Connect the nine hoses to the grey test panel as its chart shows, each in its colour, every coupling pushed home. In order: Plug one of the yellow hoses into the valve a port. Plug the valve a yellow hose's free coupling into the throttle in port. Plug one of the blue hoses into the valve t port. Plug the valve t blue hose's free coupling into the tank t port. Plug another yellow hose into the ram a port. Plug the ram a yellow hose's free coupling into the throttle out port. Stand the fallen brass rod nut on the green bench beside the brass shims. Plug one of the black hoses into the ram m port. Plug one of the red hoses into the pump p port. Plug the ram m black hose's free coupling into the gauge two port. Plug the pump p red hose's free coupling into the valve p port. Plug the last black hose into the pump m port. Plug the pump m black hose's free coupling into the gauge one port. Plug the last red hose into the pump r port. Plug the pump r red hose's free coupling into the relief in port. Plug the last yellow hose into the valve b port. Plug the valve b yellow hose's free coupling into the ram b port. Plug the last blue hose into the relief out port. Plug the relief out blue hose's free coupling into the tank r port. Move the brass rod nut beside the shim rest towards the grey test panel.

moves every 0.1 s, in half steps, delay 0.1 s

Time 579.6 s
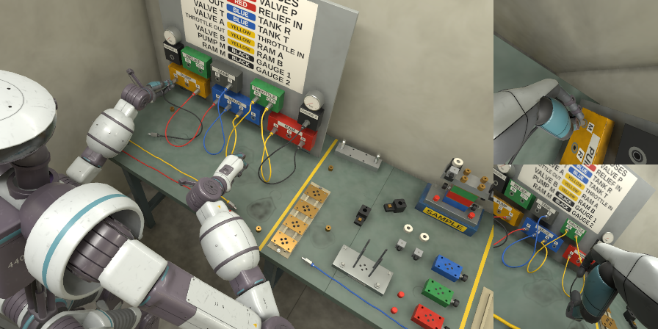C554 R495780445523591535551458575019t524531633i525586636m509554593e519756301 L420790574571514569548418468000t522444649i536431655m507441650e339801438

L509504509500502502500t503478489i494520491m500508496
L511504508506502511500
L512504510513502520500
L514506512516500524500e498494512
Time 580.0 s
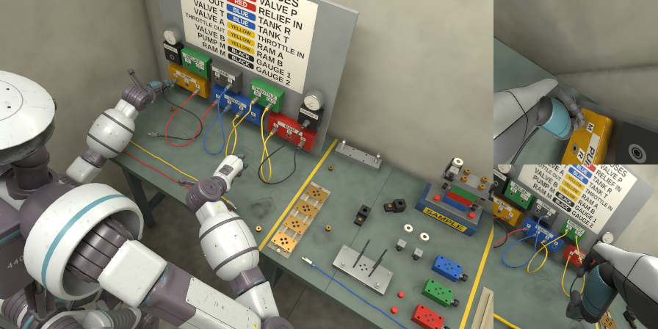C554 R495780444523591536551458575019t524531633i525586636m509554593e519756301 L420790574570515570552422465000t523444650i536431655m508442649e339801438

L516508512511500518500
L516508514500502500500
L515510518487502484500
L515510520482502475500
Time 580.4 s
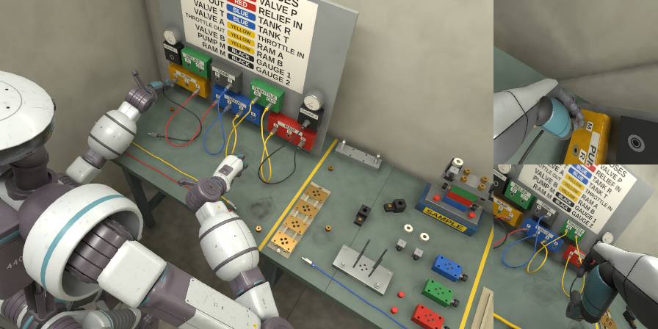C554 R495780444523590536551457575019t524531633i525586636m509554593e519756301 L420790575569516571556427462000t524443649i535431655m508446647e338800439

L517512520479502473500i495520492m500502501
L518512521482502475500e515494516
L520512521485502482500
L520510523498502500500
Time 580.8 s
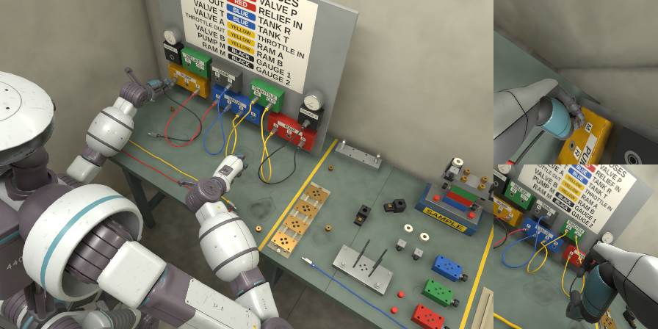C554 R495780444523590536551457575019t524531633i525586636m509554593e519756301 L421790575571512569541413472000t524444649i536434655m508448646e340800439

L520508523511502517500t502477489m500501500
L517506520518502525500
L518506521516502524500e501494516
L516506524503500506500e505492517
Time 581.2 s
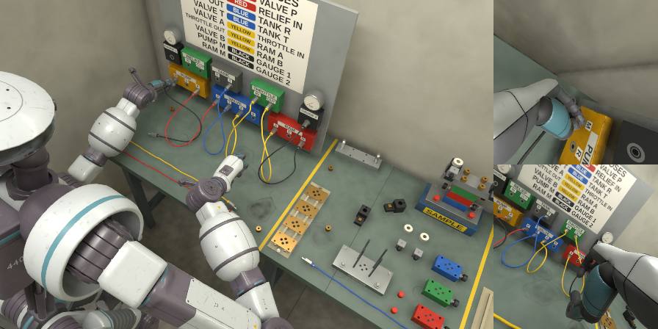C554 R495780444523590536551457575019t524531633i525586636m509554593e519756301 L422790575570515569551421466000t523443649i535439653m508448646e341800439

L514508526494500489500
L514508526494502489500
Lt503477489
hold
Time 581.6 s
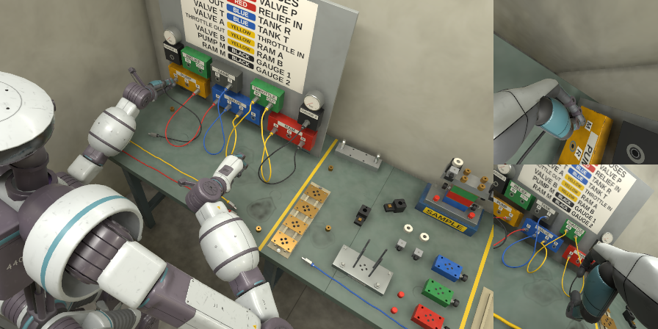C554 R495780444523590536551457575019t524531633i525586636m509554593e519756301 L422790576571514569548418468000t523444649i535438653m508448646e340800440

hold
L509508519
L504508512
L498508502
L495508497
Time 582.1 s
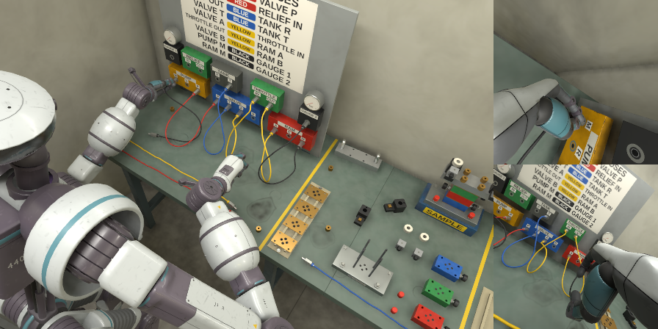C554 R496780444523591536551458575019t524531633i525586636m509554593e519756301 L422790575571514569548418468000t523443649i535439653m508447647e340800439

L495508497t502477489
L496506499498500500500i495513494
L496506499
Lm499503499
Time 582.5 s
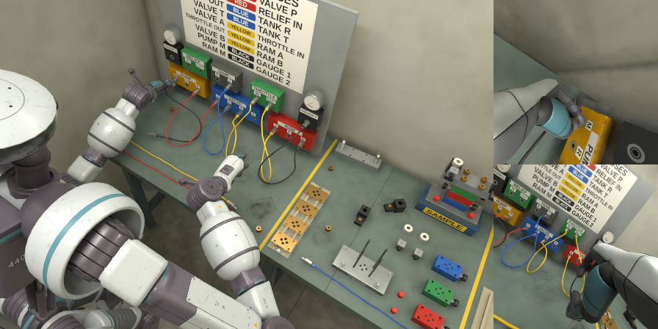C554 R496780445523591535551458575019t524531633i525586636m509554593e519756301 L422790575571514569547418468000t523442650i535438654m508446648e340800438

L500500500500500500500t503477489i494515494m499504499
Lt503477489
L498502500
hold
Li495516492
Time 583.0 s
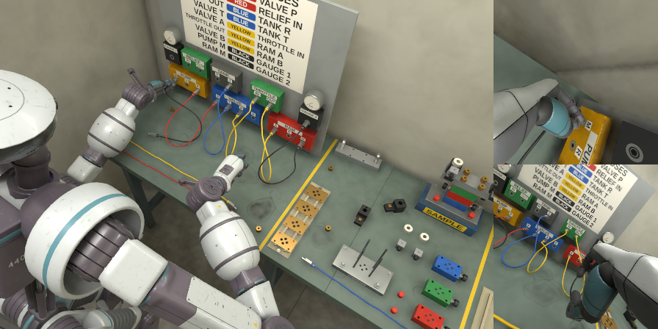C554 R496780445523591535551458575019t524531633i525586636m509554593e519756301 L422790575571513569547418467000t522442650i534437655m507446648e340800438

L500500500500500500500m500504498
hold
hold
hold
L498508498498500502500i496517493m501503499
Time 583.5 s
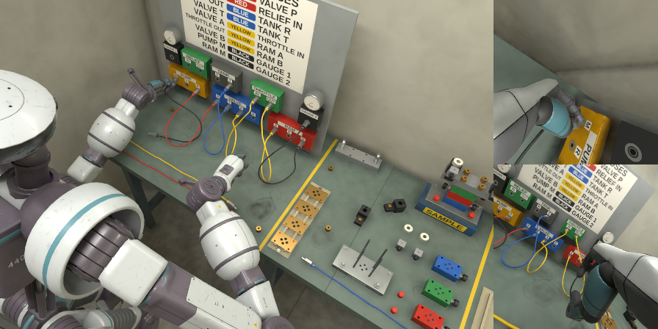C554 R496780445523591535551458575019t524531633i525586636m509554593e519756301 L422789575571513569547418467000t521441649i533437654m506447648e340800438

L495512497t502489495i498507497m501496502
L496512499496500503500t501510501i501488501m501484505
Lt499525504i500481501m501478505
Lt499526504i500481501m502477505
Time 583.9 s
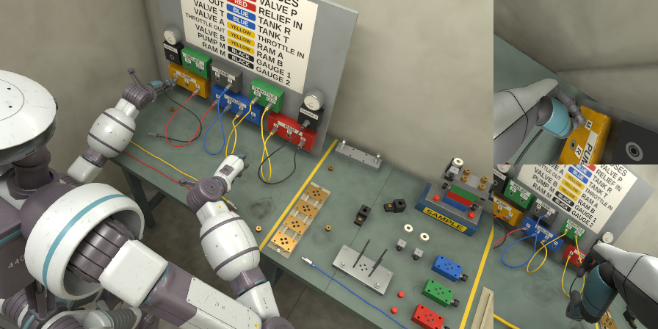C554 R496780444523591535551458575019t524531633i525586636m509554593e519756301 L422789575571513569547418467000t522441649i534437654m507444648e340800438

L494512499i500484502m502470508
L479508497i501485502m503469507
L461500496i500486502m503470507
L439488487496506503500i499488501m503474505e439500498
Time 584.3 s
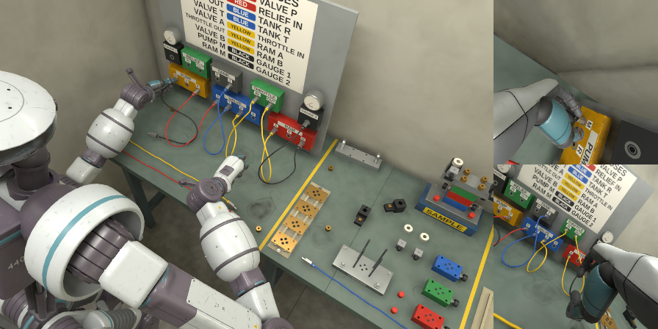C554 R496781444523591535551458575019t524531633i525586636m509554593e519756301 L419789573571514569548418468028t521466653i535419654m509416654e339801437

L433466472498516502500i499500500m500500501e413494500
L436468454496526503500i499504500m499511499e396490498
L444470442495532505500m498514499e389484500
L448476440493534507500i500502500m499508499e385478502
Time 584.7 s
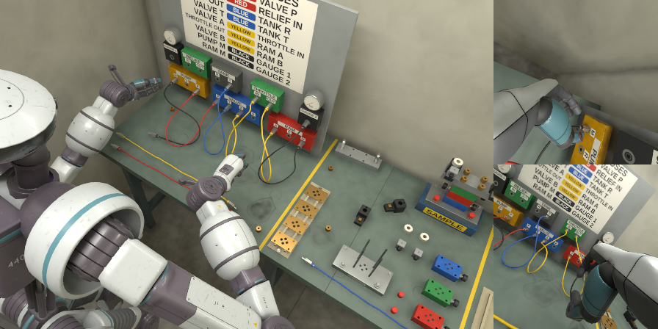C554 R495780445523591535551458575019t524531633i525586636m509554593e519756301 L408784568577516562545418465035t521467653i534415655m510408656e323800436

L448476441493536507500e387470504
L452478443495536505500e395466503
L455476446495534505500
L465482457495526505500
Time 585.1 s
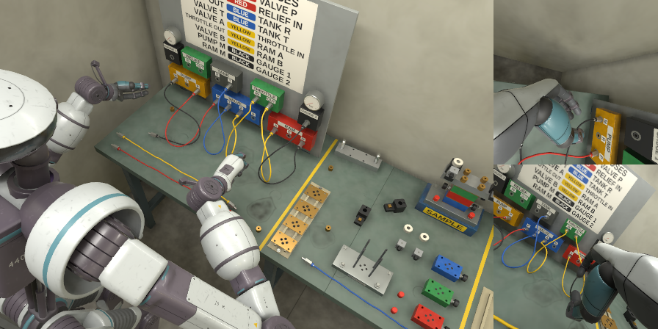C554 R496780445523591536551458575019t524531633i525586636m509554593e519756301 L398779554589522541540418458030t521467653i534417655m509416655e301795436

L475488472496518503500
L488496486498512500500
hold
hold
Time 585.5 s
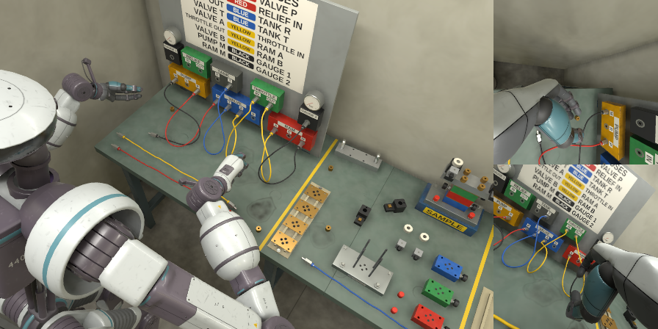C554 R496780445523591535551458575019t524531633i525586636m509554593e519756301 L392776547593525527535418455030t521467653i534417655m509416655e290791436

hold
hold
Lt500505501i499493501m500505497
Lt500519503i496478503m498520483
Lt500535502i492464501m498526463
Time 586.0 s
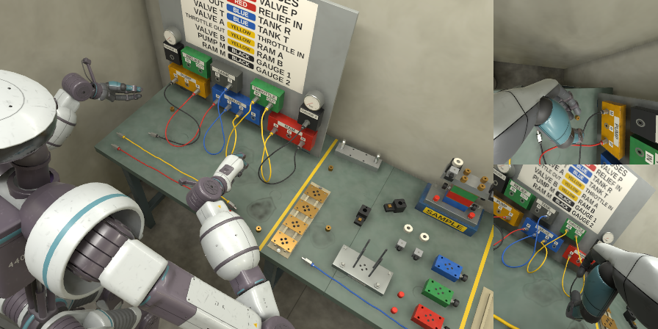C554 R496780445523591535551458575019t524531633i525586636m509554593e519756301 L392776547593525527535418455033t521470654i533413656m509420653e290790436

Lt501538498i493465497m500522450
Lt501528496i493477495m501509459
Li495490496m501503480
Lm501501493
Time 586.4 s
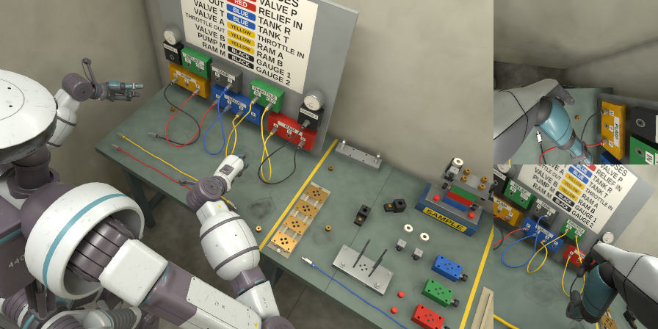C554 R496780445523591535551458575019t524531633i525586636m509554593e519756301 L392776547593525527535418455080t522511653i524375654m508446598e290790436

Lm500500496
Lm500499497
Rt500500501i499501502
Rt501493510i498510512
Rt500477519i496526518
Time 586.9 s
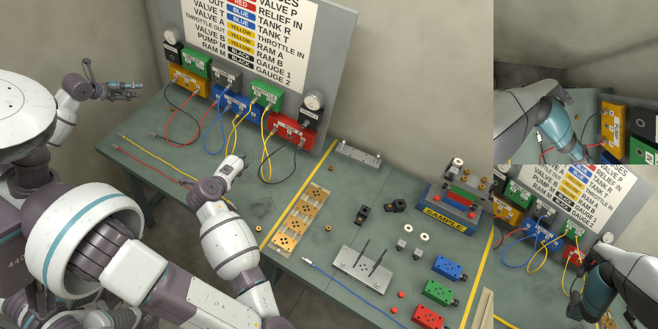C554 R496780445523591535551458575019t524531633i525586636m509554593e519756301 L392776547593525527535418455082t522514652i522376654m508446593e290790436

Rt499464517i497535514
Rt500465508i499529504
Rt498480500i501516498
Rt498490498
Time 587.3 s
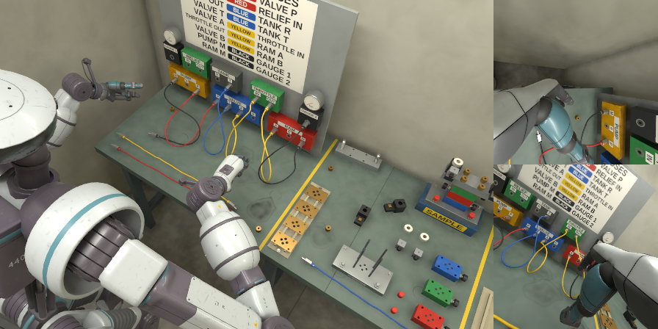C554 R496780445523591535551458575072t523496654i521623654m509554593e519756301 L392776547593525527535418455083t522514652i522376654m508446593e290790436

hold
Ri500501500
hold
hold
R495500505501504506500t500505502i500495502 L502500498505504505500t500495501i500501500
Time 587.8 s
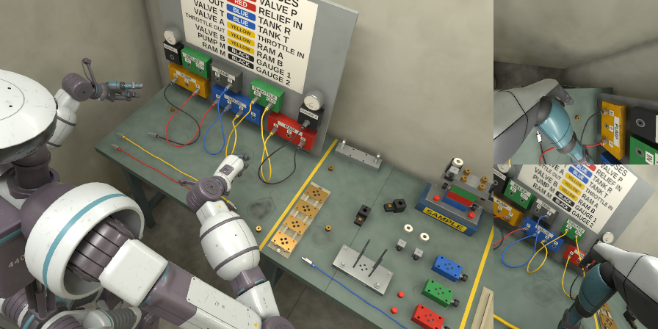C554 R496780445523591535551458575086t522486652i522630653m509554593e519756301 L392776547593525527535418455083t522514652i522376654m508446593e290790436

R487498510504510514500t500509502i500489502 L503498495508508513500t500491501i500504500
R480496515505514521500t500511501i500486501 L505498491513512520500t500489501i500506500
R475494520504518528500t500512500i500487500 L504498489516516524500t499489501i499506499
R471494523505518532500i500490500 L506500487518518525500t499489500i499503498
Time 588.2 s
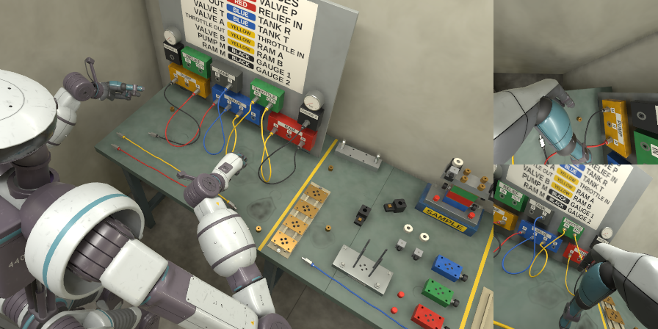C554 R492780447515592536561463570070t522494653i522616655m509554593e517760304 L393776545592533523540426446067t522503653i522386657m508446593e287788438

R472494525505520532500i500490500 L508498487519518527500t500489500
R473496523503520532500t499502498i499489500e473544549 L508498485519518527500t500490500i500503499e472470527
R473496523503518532500t499505500i499489500e475538547 L508498487518516525500t500491496i500506500e472470527
R477496520500516528500t500509500i500489500 L506498487518516523500t501490489i500509496
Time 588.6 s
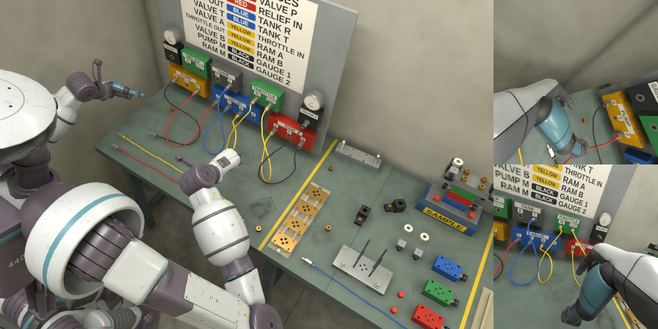C554 R486779452498592538578478558055t521503653i521603655m509554593e510771314 L394777542586549517546443432052t521490653i521390655m508446593e281782444

R480496515500512524500t500511500i501490500 L504498489515514520500t502490484i501510490
R486496512501508518500t500511500i501490500 L505498493510510515500t502493486i502510486
R491500508500506512500t500511500i501489500 L503498495506506509500t502494490i503509485
Rt500511500i500495500 L501500496503504504500t501493495i502508490
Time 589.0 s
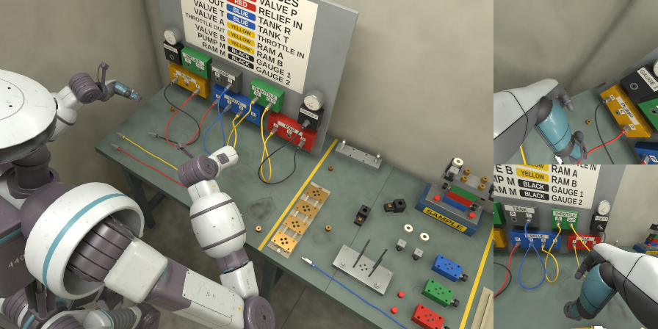C554 R481778455486591539585491552036t521515653i522590655m509554593e506777321 L395777540580558515546456423032t524478637i523405643m508446593e278778448

Rt500511500i500495500 Lt500493498i502509495
R500498500t500510500i500498500 L500500500500500500500t500496499i501504499
Rt500499500i500499500 Lt500495500i501503500
R500500500t501503499i501494499m500500499 Lt500501501i500501500
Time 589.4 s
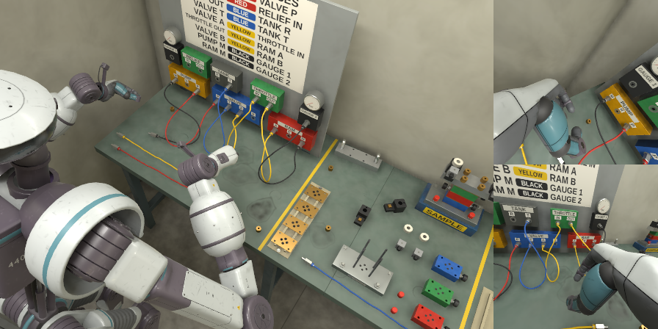C554 R481778456485591539586492551020t521528653i523584655m509554593e505778322 L395777540579559514546457422021t524471633i525413635m508446593e277777448

Rt500501500i500499500m500500501 Lt500499499i501508498m500500498
Rt500505500 Lt500501500i500502500m501500500e522524484
Rt500504500m500500501 L500498500t500497499i500501500m500500501e544544471
Rt500502500i500498500 Lt501493499i501504499m500500499e555552465
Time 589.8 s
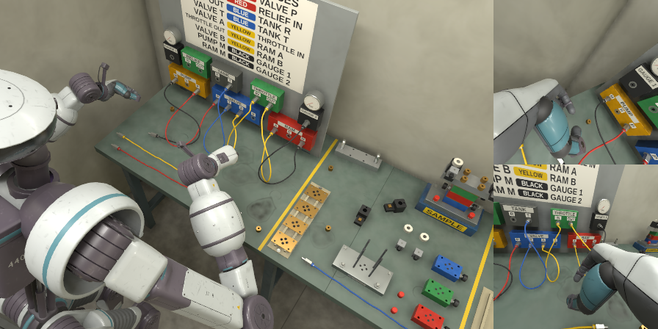C554 R481778456485591539586492551018t521530653i523583655m509554593e505778322 L395777540579559514546457422018t524470633i526418635m509446592e279779447

Rt500508498i501491498m500500497 Lt501487496i502512496m500501496e557548466
Rt500502500i500501500m500500499 Lt500501500i500499500m500500501e559546466
Lt499504501m500500502e562544468
Rm500500501 Le564540467
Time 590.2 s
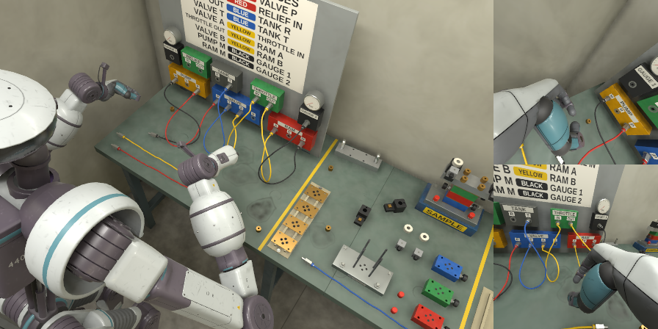C554 R481778456485591539586492551010t522535652i524578654m509554591e505778322 L395777540580559514545457422005t525461631i527424633m509446590e291789440

Rm500500501 L500502500i499497501e566538467
Le568534469
Le568532471
Le571528472
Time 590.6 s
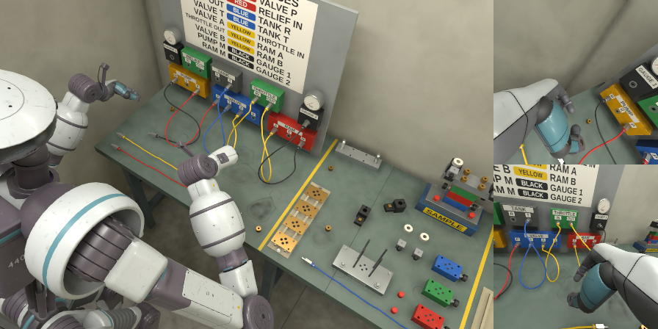C554 R481778456485591539586492551015t521533653i523583655m509554593e505778322 L395777540580559514545457422015t524467633i526417635m509446593e305797434

L500500500e572524472
Le571520474
hold
Le517506495
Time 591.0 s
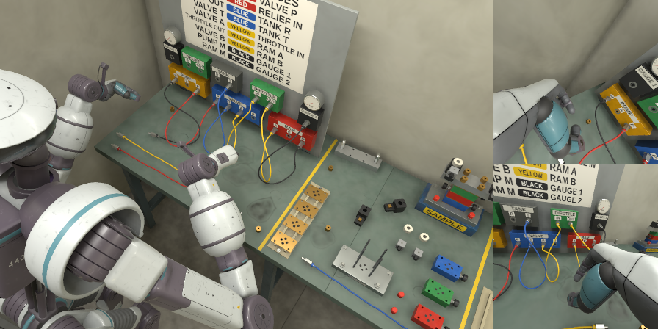C554 R481778456485591539586492551015t521533653i523583655m509554593e505778322 L395777540580559514545457422015t524467633i526417635m509446593e320802428

hold
hold
hold
hold
R496500503499504506500 L502500498503502504500
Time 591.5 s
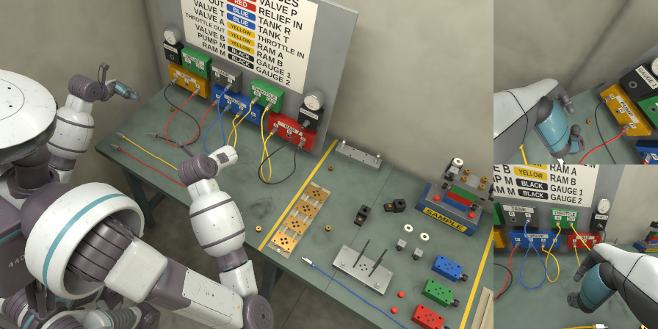C554 R481778456485591539586492551015t521533653i523583655m509554593e505778322 L395777540579559514546457422015t524467633i526417635m509446593e323803428

R493500507500506512500 L503500493508504509500
R488500512501508516500 L505500491510508513500
R484498513499510520500 L507500491513510516500
R480496517498512527500 L506498489516514522500
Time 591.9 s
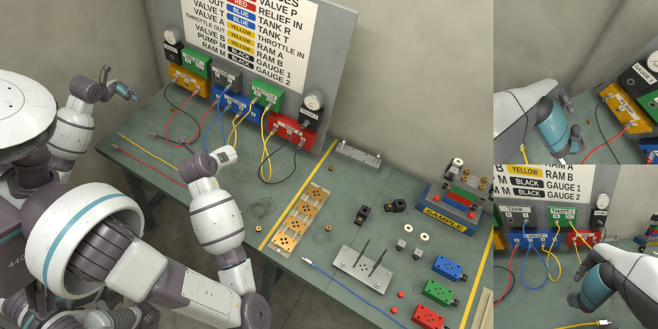C554 R480778457481590539588498548015t521533653i523583655m509554593e503780325 L396777539577562514546462420015t524467633i526417635m509446593e320803428

R477496520497512533500e476522542 L508498487518516525500
R475498522496512535500e475522545 L508498485520518525500
R477498522494512535500e471522545 L508500485520518525500
R477498520494512535500 L510500484519516527500
